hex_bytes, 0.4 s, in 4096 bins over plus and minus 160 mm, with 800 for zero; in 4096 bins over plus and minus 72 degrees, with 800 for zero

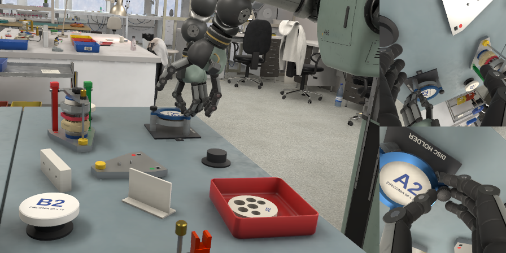R 18 296 1228, 0 100 0, 81 0 -59, 16, tips 0 -16 144, 23 10 145, 0 18 147, -23 10 144. L 6 206 995, -39 91 17, -92 -37 -14, 112, tips 0 66 145, 23 -64 147, 0 -64 147, -23 -64 146. Base. Camera 1241, 2 27 96, 100 -8 0

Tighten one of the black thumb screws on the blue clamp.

8047FF8037FA7FDD67FDD8008008008008008008008008008008008007FF7FD7FC8008008001C6800800800800800800800800800800800800800800800
